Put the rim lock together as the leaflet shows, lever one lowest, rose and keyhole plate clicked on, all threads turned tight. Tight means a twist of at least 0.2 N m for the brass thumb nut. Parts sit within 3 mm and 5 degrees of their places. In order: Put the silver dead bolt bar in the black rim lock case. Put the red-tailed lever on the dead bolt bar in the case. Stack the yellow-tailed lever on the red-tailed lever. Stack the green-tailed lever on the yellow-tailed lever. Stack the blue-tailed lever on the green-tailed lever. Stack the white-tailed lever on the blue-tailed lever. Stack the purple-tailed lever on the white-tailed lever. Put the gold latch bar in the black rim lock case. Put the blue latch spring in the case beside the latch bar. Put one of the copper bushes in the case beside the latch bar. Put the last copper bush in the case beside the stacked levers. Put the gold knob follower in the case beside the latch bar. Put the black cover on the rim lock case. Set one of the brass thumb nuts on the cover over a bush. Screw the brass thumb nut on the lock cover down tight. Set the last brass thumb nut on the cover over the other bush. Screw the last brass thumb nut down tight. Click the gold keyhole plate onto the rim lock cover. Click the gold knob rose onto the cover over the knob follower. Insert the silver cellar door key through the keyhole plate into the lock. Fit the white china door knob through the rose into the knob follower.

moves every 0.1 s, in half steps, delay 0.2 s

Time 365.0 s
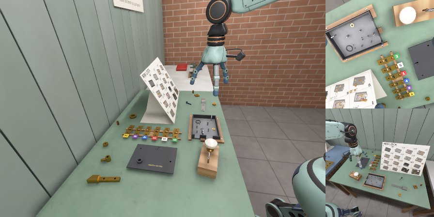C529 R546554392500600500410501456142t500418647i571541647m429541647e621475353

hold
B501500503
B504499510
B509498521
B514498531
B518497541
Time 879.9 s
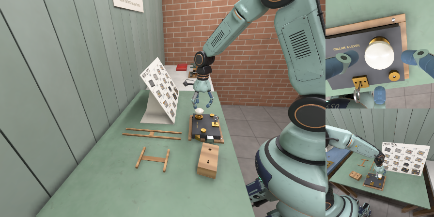C529 R548595433499600500578501563064t500460646i535520646m465520646e588478377

R500486502
hold
R500500500
hold
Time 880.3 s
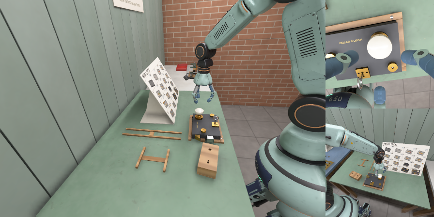C529 R548590433499600499578501563064t500460646i535520646m465520646e589477375

hold
hold
hold
hold
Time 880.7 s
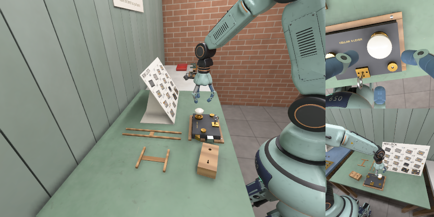C529 R548590433499600499578501563064t500460646i535520646m465520646e589477375

hold
hold
hold
hold
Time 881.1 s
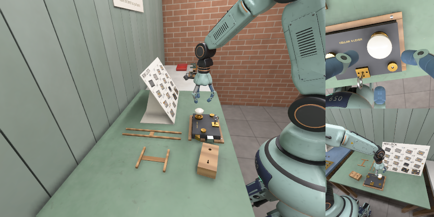C529 R548590433499600499578501563064t500460646i535520646m465520646e589477375

done
